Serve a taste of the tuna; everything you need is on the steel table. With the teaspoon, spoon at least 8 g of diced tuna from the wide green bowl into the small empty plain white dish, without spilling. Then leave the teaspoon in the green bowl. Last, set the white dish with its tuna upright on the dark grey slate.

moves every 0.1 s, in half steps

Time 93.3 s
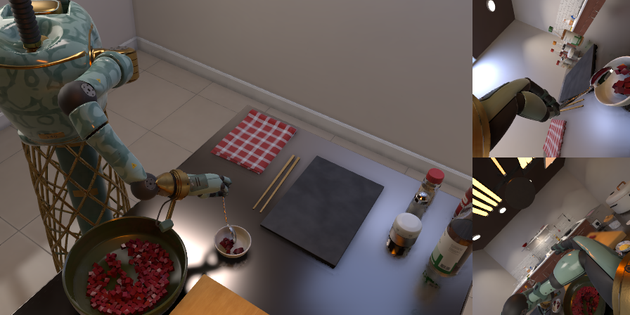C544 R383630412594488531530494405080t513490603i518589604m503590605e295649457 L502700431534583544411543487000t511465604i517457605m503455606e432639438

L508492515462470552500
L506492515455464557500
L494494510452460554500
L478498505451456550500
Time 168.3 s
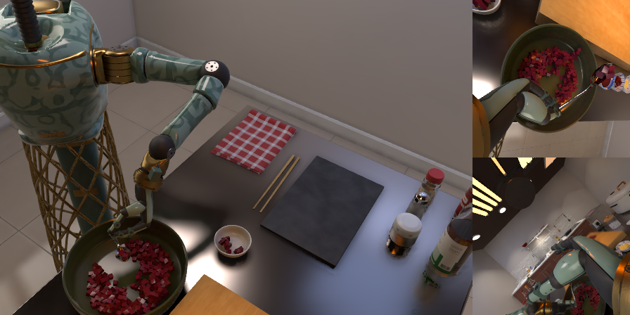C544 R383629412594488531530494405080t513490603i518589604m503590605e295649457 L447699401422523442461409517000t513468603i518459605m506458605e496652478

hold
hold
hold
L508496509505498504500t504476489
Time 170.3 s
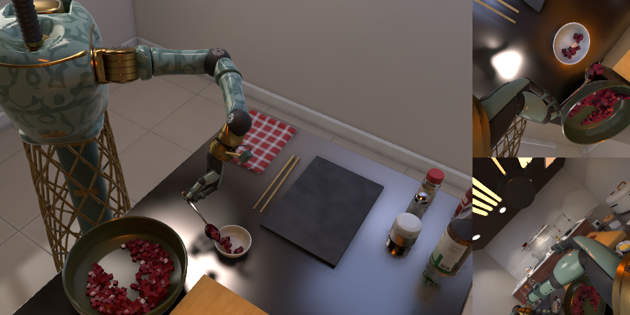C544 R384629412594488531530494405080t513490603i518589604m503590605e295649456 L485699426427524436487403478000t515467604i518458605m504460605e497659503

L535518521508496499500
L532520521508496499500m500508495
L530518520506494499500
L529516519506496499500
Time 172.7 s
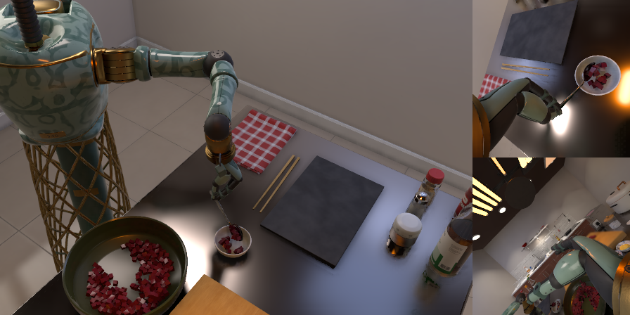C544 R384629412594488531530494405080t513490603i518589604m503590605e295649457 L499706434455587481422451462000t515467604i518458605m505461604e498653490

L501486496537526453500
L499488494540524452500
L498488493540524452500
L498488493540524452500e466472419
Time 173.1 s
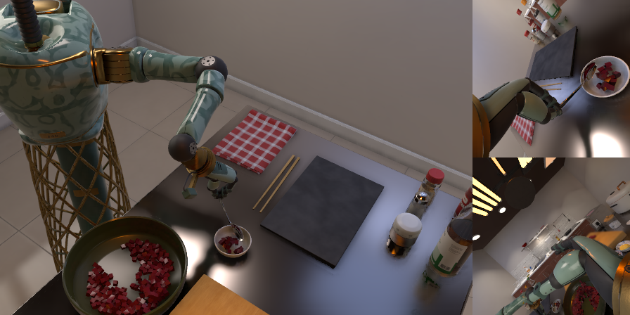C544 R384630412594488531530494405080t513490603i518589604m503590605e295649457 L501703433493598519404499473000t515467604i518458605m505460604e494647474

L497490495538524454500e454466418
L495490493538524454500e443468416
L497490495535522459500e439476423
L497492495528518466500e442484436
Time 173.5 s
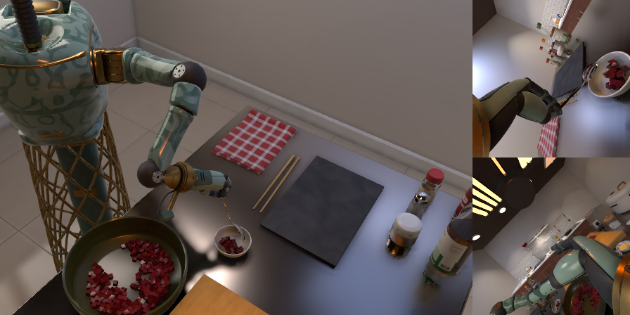C544 R383630412594488531530494405080t513490603i518589604m503590605e295649457 L502701432530585543407536494000t515467604i518458605m505460605e483640458

L497496497519512477500t500476488m499506497e456494456
hold
L502498507492494509500e501488506
L507494511476480532500e517468533
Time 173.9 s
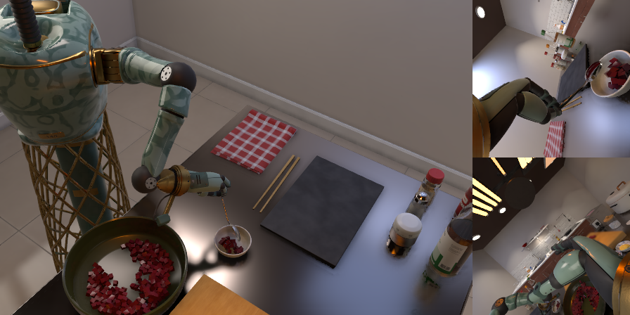C544 R383630412594488531530494405080t513490603i518589604m503590605e295649457 L501700432531584544407537495000t514467604i518458605m506459605e478638453

L508490515462470549500m499508495e538468560
L507490516453464560500
L498492512447462563500
L485496506447460563500
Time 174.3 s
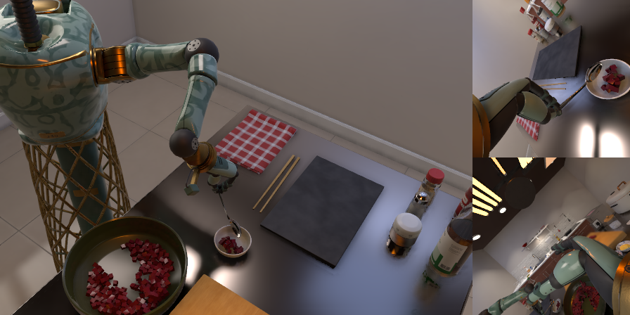C544 R383629412594488531531494405080t513490603i518589604m503590605e295649457 L500699433480597511408486464000t515467604i518458605m507459605e489634471

L472498503447460560500
L464498499447460560500
L461496496447460560500
L461496496447462560500
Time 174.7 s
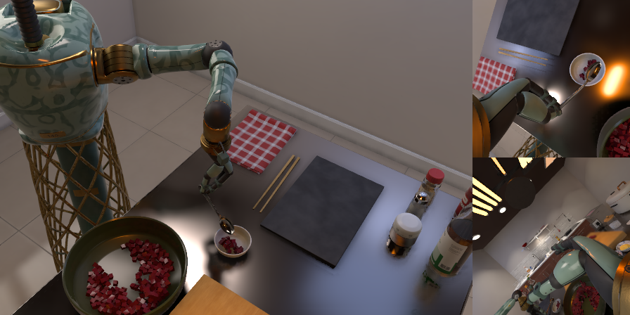C544 R384629412594488531531494405080t513490603i518589604m503590605e295649457 L492697431443574463440432457000t515467604i518458605m507460605e497647491

L466498497454466552500
L473498498465474539500
L483498499481484523500
L492500501492494509500
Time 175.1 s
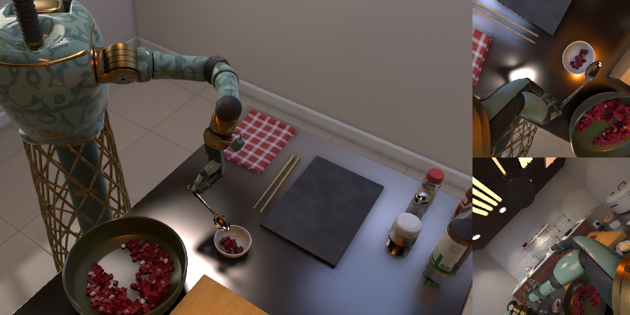C544 R384629412594488531530494405080t513490603i518589604m503590605e295648456 L487696429436547439466412467000t515467604i518458605m507460605e496664502

Li498515492m498509495
hold
hold
L481496492i498517492m501504498
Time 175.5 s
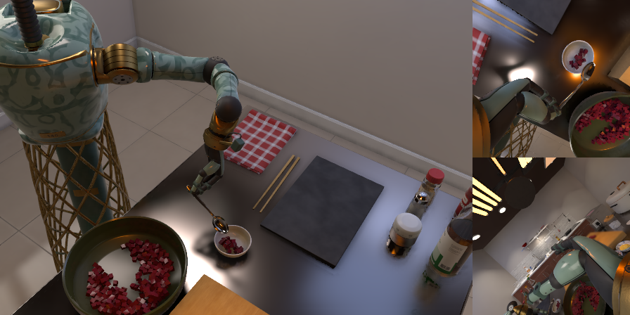C544 R384629412594488531530494405080t513490603i518589604m503590605e295648456 L486696429436547439466412467000t514467603i517457605m502461604e496665502

L463492479501502498500
L447490466504506495500
L437490457504508493500
L432494454506512487500i497516491m501506496e493408427
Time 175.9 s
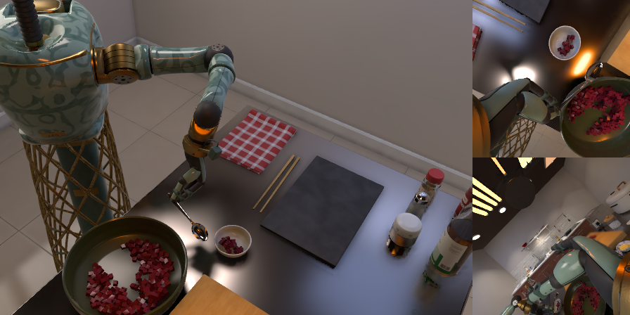C544 R384629412594488531530494405080t513490603i518589604m503590605e295648456 L475694420436552443461414467000t514467603i519458605m503459605e498652495

L432496454510516482500
L429498454513520482500
L430498452512522479500
L429498451512522479500
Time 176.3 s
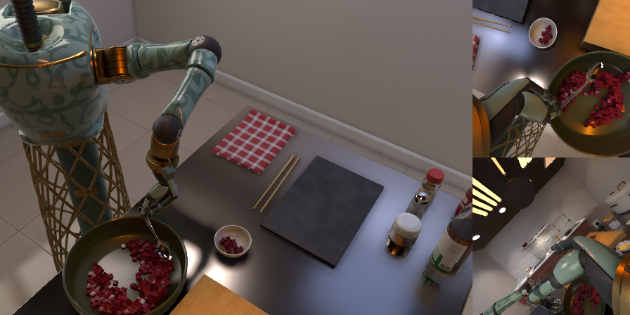C544 R383630412594488531530494405080t513490603i518589604m503590605e295649457 L460695410438566459443425466000t514467603i519458605m502459605e491635474

L430500452512520479500
L438512456509518479500
L447526464505516481500
L467542480500512487500t500477489i497516492m502507497
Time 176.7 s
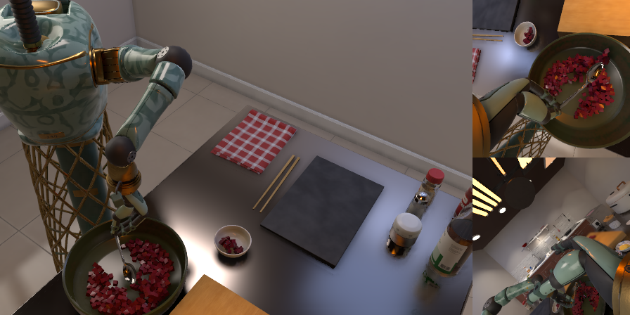C544 R383630412594488531530494405080t513490603i518589604m503590605e295649457 L447699401444578472429437469000t514467603i519458605m502459605e476630456

L485554496495506493500
L497558503493502496500
L503554505494500498500
L502542504
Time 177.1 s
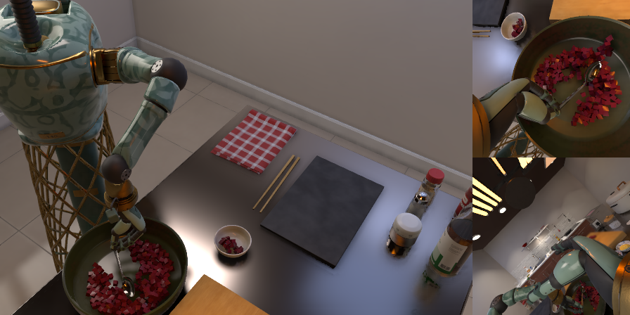C544 R383629412594488531531494405080t513490603i518589604m503590605e295649457 L446710400445578470426438473000t514466603i518457605m502459606e474634451

L500528503
L500518503t500478489i498518491m502508495
L502512504
L502506504
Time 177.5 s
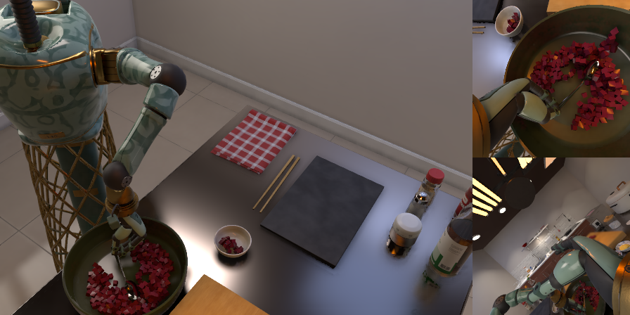C544 R383630412594488531530494405080t513490603i518589604m503590605e295649457 L446715400446578469426438473000t513466603i517457605m502459605e474637450

hold
hold
hold
hold
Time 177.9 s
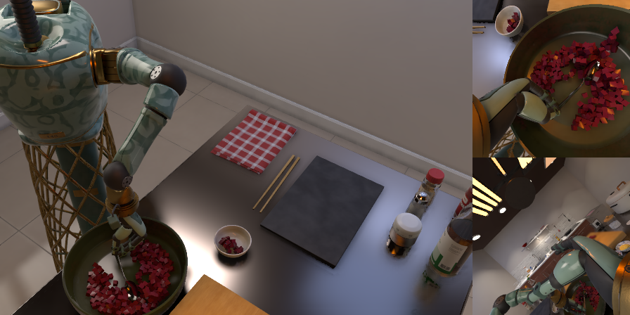C544 R383630412594488531530494405080t513490603i518589604m503590605e295649457 L446715400446578469426438473000t513466603i517457605m502459605e474637450

hold
L503500503
hold
hold
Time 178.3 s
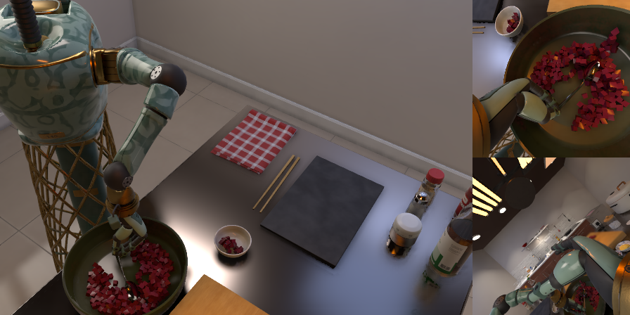C544 R383630412594488531530494405080t513490603i518589604m503590605e295649457 L447715400446578469426438473000t513466603i517457605m502459605e474637450

hold
hold
hold
hold
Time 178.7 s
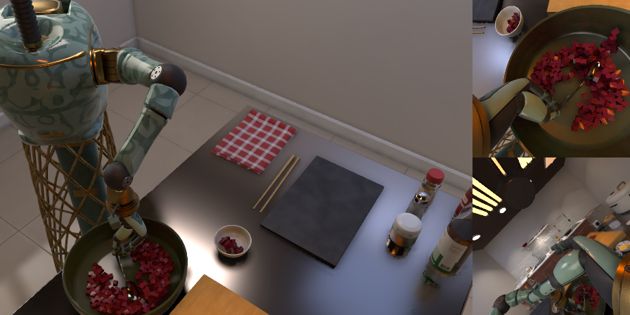C544 R383630412594488531530494405080t513490603i518589604m503590605e295649457 L447715400446578469426438473000t513466603i517457605m502459605e474637450

hold
Lt499478489m503509495
Lt499489495i500510496m502505497
Lt501500500i500501500m500501500
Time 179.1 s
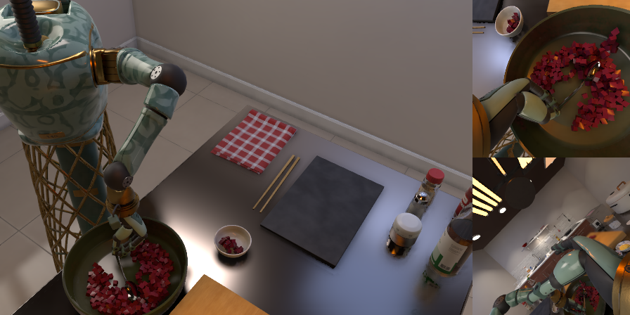C544 R383630412594488531530494405080t513490603i518589604m503590605e295649457 L447715400446578469426438473000t513467603i518457605m502459605e474637450

Lt500501500i500498500m500498500
Lt500502500i499497500m499497500
Lt500503499i499496499m499496499
Lt499508500i500491499m499489499
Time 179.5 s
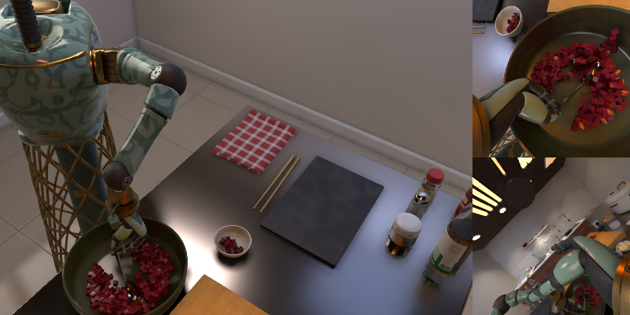C544 R383630412594488531530494405080t513490603i518589604m503590605e295649457 L447715400446578469426438473003t513470603i517454605m501456605e474637450

Lt499511501i500489500m500486500
Lt499507501
Lm502494501
Lm503496500
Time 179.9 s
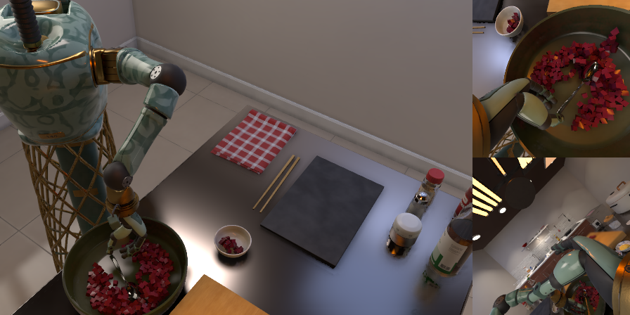C544 R383630412594488531530494405080t513490603i518589604m503590605e295649457 L447715400446578469426438473022t512478604i517444605m502444605e474637450

Lm503497500
hold
Lm502499500
hold
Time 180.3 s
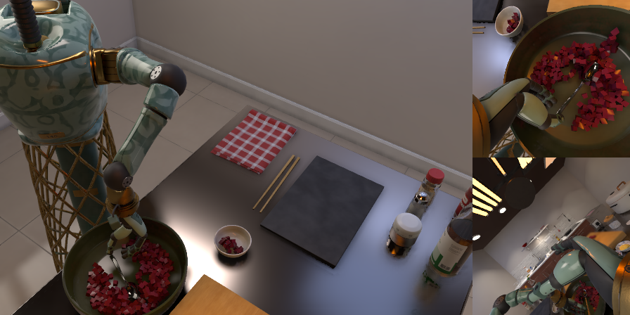C544 R383630412594488531530494405080t513490603i518589604m503590605e295649457 L447715400446578470426438473023t512478604i517444605m505442605e474637450

Lm500500501
hold
L502496504
L505492504m499500500
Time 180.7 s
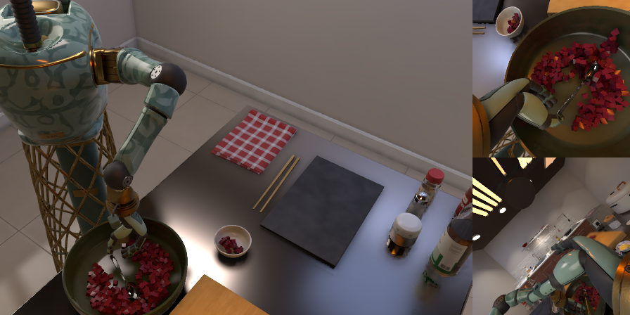C544 R383630412594488531530494405080t513490603i518589604m503590605e295649457 L447715400446578469426438473023t512478604i517444605m505442606e474637450

L509488505m499501500
L512486507
L514476509
L512464507
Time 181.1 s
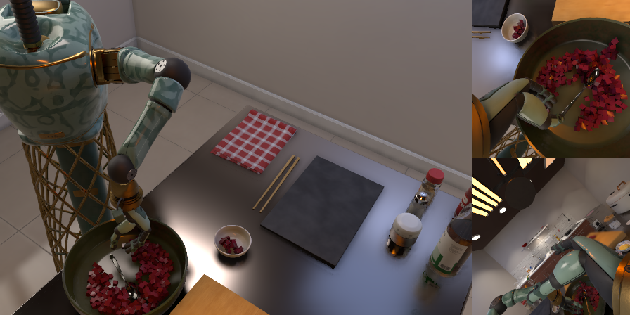C544 R383630412594488531530494405080t513490603i518589604m503590605e295649457 L449710401446578469426438473022t512478604i517444605m504443606e476635452

L509452505
L505440504
L502438504
L500442503
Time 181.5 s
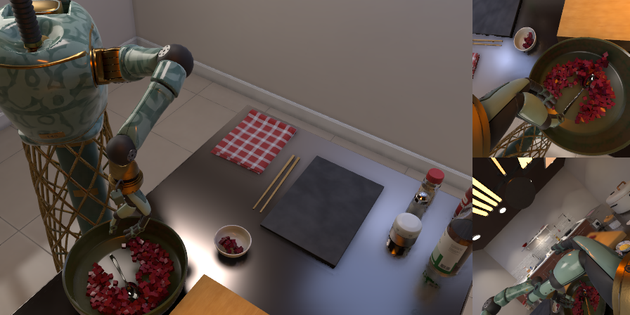C544 R383630412594488531530494405080t513490603i518589604m503590605e295649457 L450699401446578469426438473022t512478604i517444605m504443606e477630457

L500454503
L500472503
L500488503
hold
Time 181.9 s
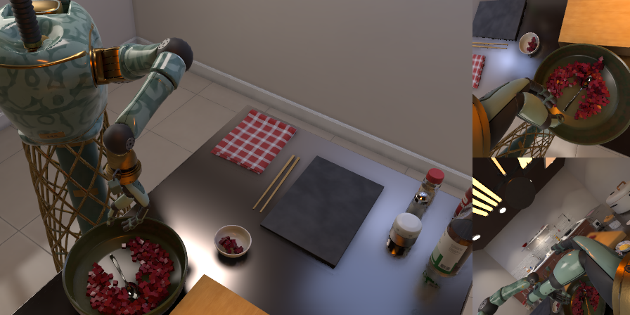C544 R383630412594488531530494405080t513490603i518589604m503590605e295649457 L450692401446578469426438473022t512478604i517444605m504443606e477627458

hold
hold
hold
hold
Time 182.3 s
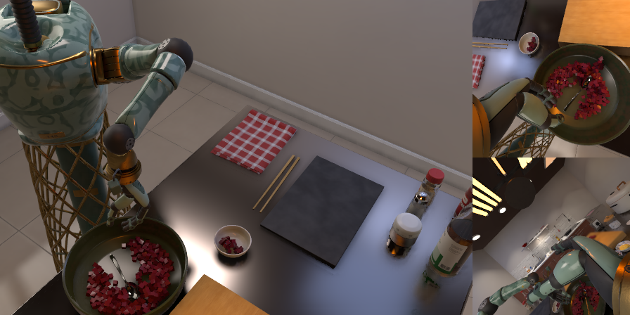C544 R383630412594488531530494405080t513490603i518589604m503590605e295649457 L450692401446578469426438473022t512478604i517444605m504443606e477627458

hold
hold
hold
hold
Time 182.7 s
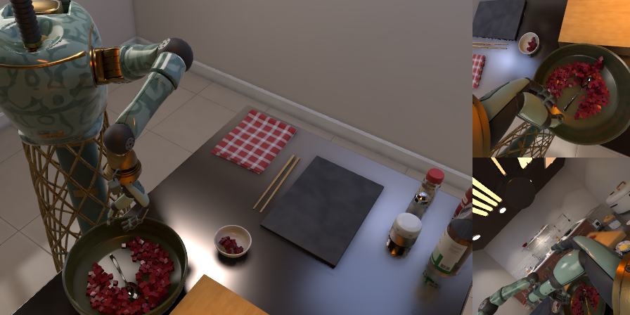C544 R383630412594488531530494405080t513490603i518589604m503590605e295649457 L450692401446578469426438473022t512478604i517444605m504443606e477627458

Li500499500
Lt500508502i501488501m500495500
Lt500527500i501469497m500478499
Lt500541493i500458490m500463495
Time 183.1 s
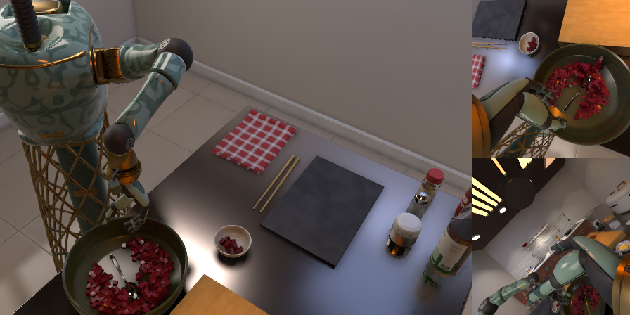C544 R383630412594488531530494405080t513490603i518589604m503590605e295649457 L450692401446578469426438473052t512493606i518424605m504431606e477627458

Lt500543484i500462486m500454486
Lt499530485i500473486m500467487
Lt501516489i500486491
Lm500492494
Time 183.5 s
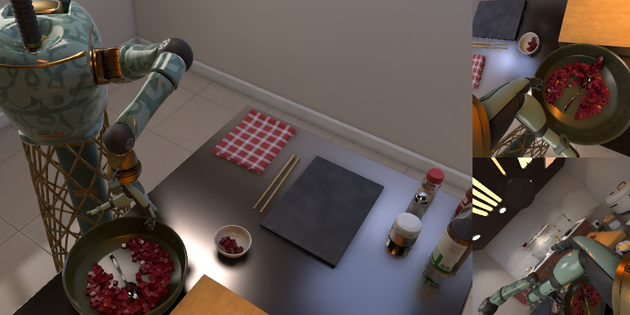C544 R383630412594488531530494405080t513490603i518589604m503590605e295649457 L450692401446578469426438473081t512528592i518392591m503393594e477627458

Lt501503496m500496497
hold
hold
hold
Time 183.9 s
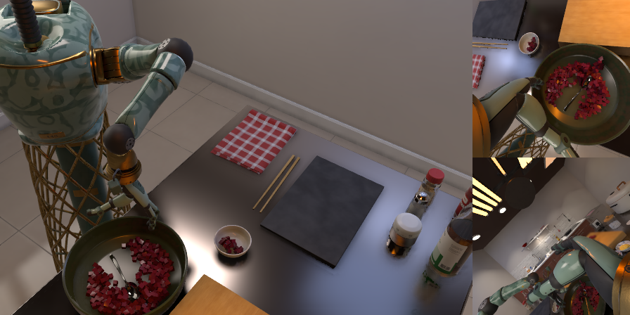C544 R383630412594488531530494405080t513490603i518589604m503590605e295649457 L450692401446578469426438473081t513531588i518390590m503389591e477627458

hold
hold
L505500504498500499500t500499501i500501501m500501501
L519500508495502493500t500493507i500509507m500509507
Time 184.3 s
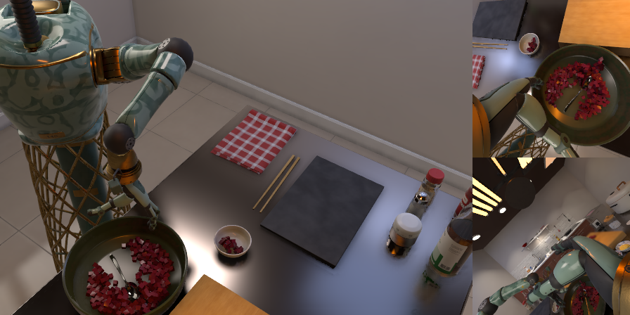C544 R383630412594488531530494405080t513490603i518589604m503590605e295649457 L451692402446578469426439473081t513531589i518391590m503390591e477627458

L538500516492504488500t500491509i500504504m500503503
L562498526487506478500t500493505i500504503m500503501
L581498534483510470500t500499501i500505504m500505504
L591500537483510467500i500506504m500505504
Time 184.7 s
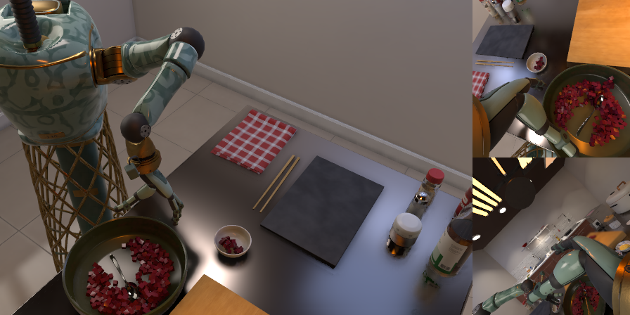C544 R383630412594488531531494405080t513490603i518589604m503590605e295649457 L465692407458583463415450484081t513524595i518397596m503396596e482626467

L596500538481510466500t500501499
L596500538483510465500t500498501m500503502e531510560
L594500537483510465500t500497502e530518564
L594500537483510465500
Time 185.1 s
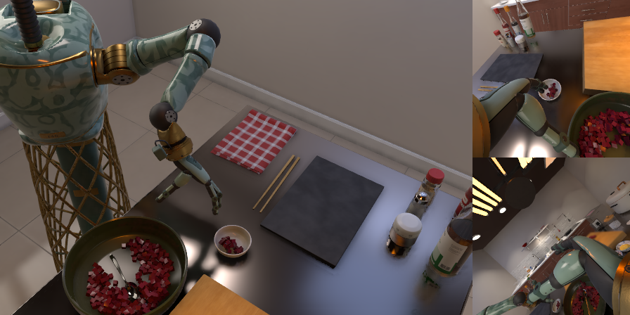C544 R383629412594488531531494405080t513490603i518589604m503590605e295649457 L487692414476586454404472497081t513522597i518401598m503400599e490629482

L591500537481510466500t500497501i500502501m500502500e537560575
L571502528486510473500t500490504i500508503m500505501e540612567
L547506518490508481500t500498501i500501500m500501500
L541506519492504485500t500501500i500498499m500498500e504658532
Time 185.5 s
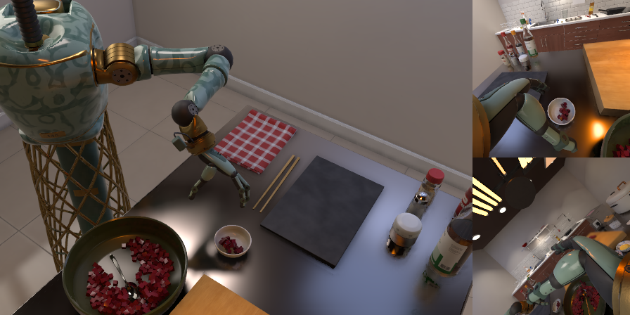C544 R383629412594488531531494405080t513490603i518589604m503590605e295649457 L500692418486584447401488506081t513516599i518406600m503403600e498653497

L541506519493502484500i500495498m500497500e488614527
L537522518494500485500e485566527
L531542510495502488500e491526524
L522554502495502491500e498496514
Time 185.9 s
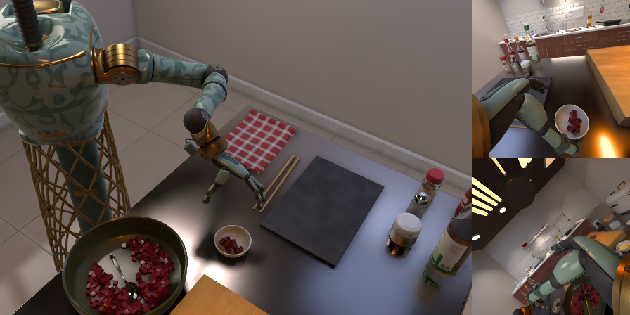C544 R383629412594488531530494405080t513490603i518589604m503590605e295649456 L509699421494582443400499508081t513520598i518401598m503400600e495671503

L508556496e507474498
L499544494e510466488
L498526499e509468486
L499512502e505480491
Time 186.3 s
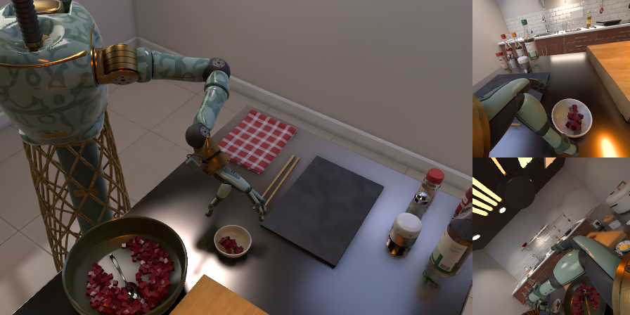C544 R384629412594488531530494405080t513490603i518589604m503590605e295649456 L510708419495582443400500508081t513520598i518401598m503400600e496665502

hold
hold
hold
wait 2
L497498503
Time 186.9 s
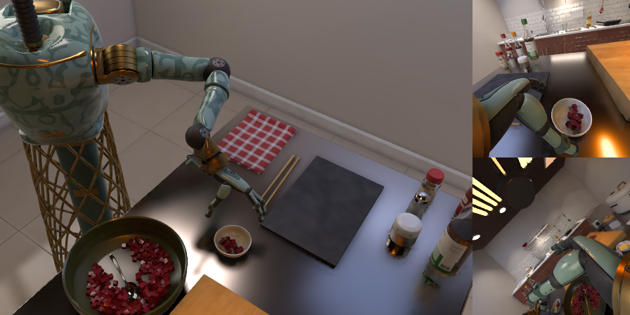C544 R383629412594488531530494405080t513490603i518589604m503590605e295649456 L510708419495582443400500508081t513520598i518401598m503400600e497665501

L495498503
hold
L497498503
hold
hold
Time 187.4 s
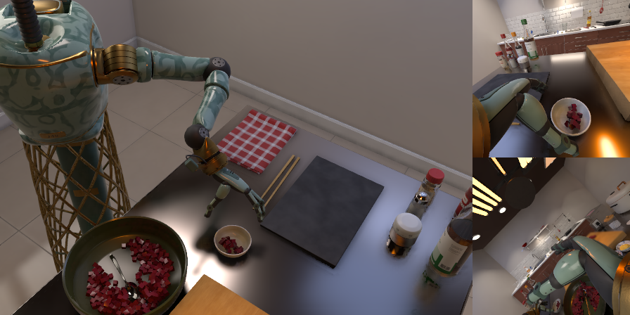C544 R383629412594488531530494405080t513490603i518589604m503590605e295649456 L509708419495582443400500508081t513520598i518401598m503400600e497664501

L499510494
L500520487e510404438
L503524484
L497528479
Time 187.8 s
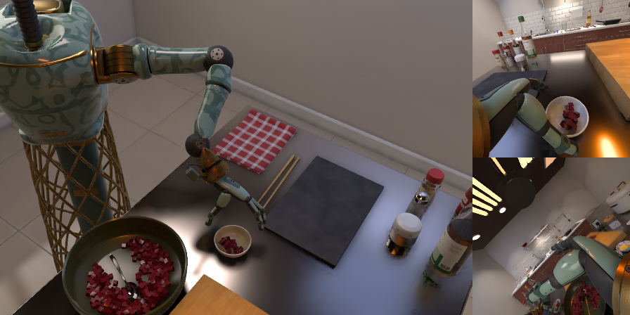C544 R384629412594488531530494405080t513490603i518589604m503590605e295649456 L510712416495582443400500508081t513520598i518401598m503400600e498651491

L495526481
L496522486
L498516490
L498512493
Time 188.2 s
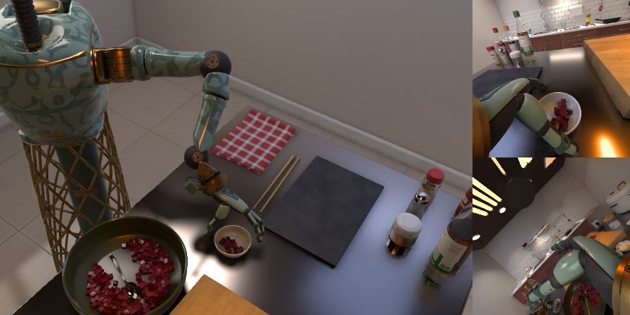C544 R384630412594488531530494405080t513490603i518589604m503590605e295649457 L509717412495582443400500508081t513520598i518401598m503400600e496648482

L497510495
L498508496
L498504499
hold
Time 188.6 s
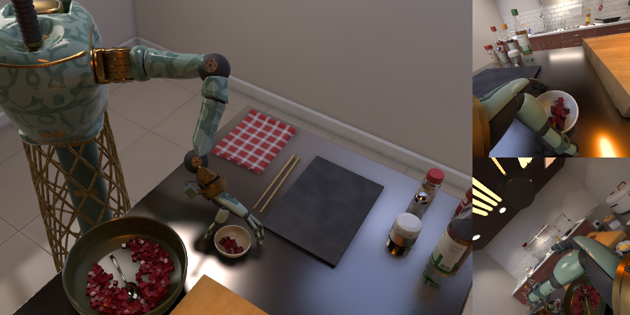C544 R383629412594488531530494405080t513490603i518589604m503590605e295649457 L509719411495582442400500508081t513520598i518401598m503400600e496648479

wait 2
Lt500493504i500508505m500509505
Lt500489506i500511507m500513506
Li500512506m500513505
Li500513504m500512502
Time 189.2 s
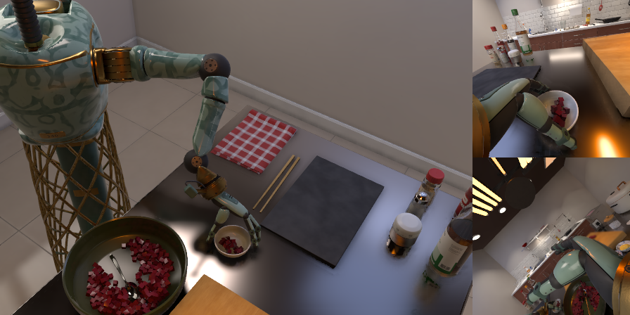C544 R383629412594488531530494405080t513490603i518589604m503590605e295649457 L509719411495582442400500508081t513512603i518410604m504411605e496648479

Li500510502m500512501
Lt500496501i500499499m500499500
Lt499489503i500498500m500498500
Lt499482504i500501501m500499500
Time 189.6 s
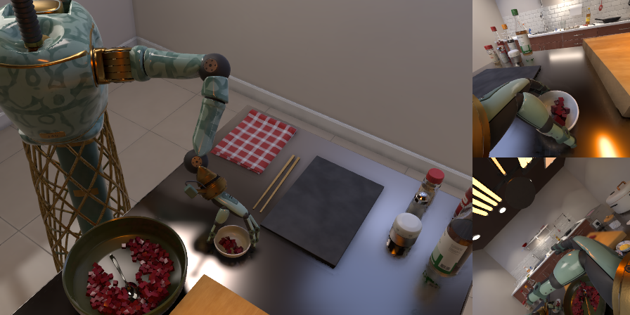C544 R383629412594488531530494405080t513490603i518589604m503590605e295649457 L509719411495582443400500508081t513511603i518412604m503414605e496648479

Lt499485503i499506502m500504500
Lt500486503i499512504m500509501
Lt500488502i499513503
hold
Li499511503
hold
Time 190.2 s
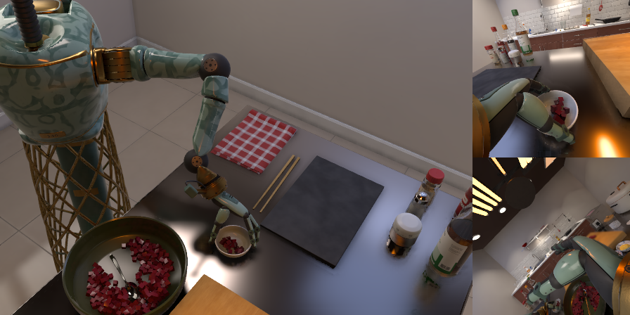C544 R384629412594488531530494405080t513490603i518589604m503590605e295649456 L509719411495582442400500508081t513508604i518413605m503415606e496648479

hold
hold
hold
L499492502
